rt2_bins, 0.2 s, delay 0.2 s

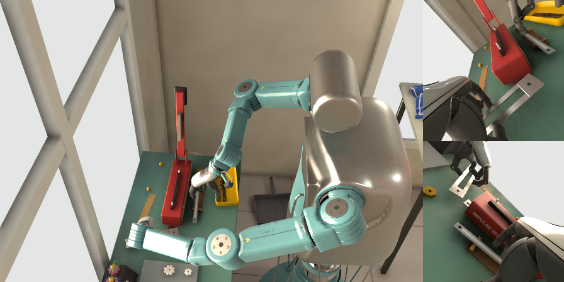R 437 -79 855, -14 -1 -99, 99 0 -14, 48, tips 17 4 124, 15 91 126, 7 44 74. L 600 92 813, -6 -4 -100, -33 94 -2, 18, tips 18 -24 106, 17 -69 108, 6 -45 63. Base. Camera 309 914 2119, 8 -71 -70, -99 -11 0

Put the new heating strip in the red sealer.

0 128 128 128 128 128 128 123 127 128 128 128 128 128 128 128 128 128 128 128 128 128 128 247 128 128 128 128 128 128 128 128 128 128 128 128
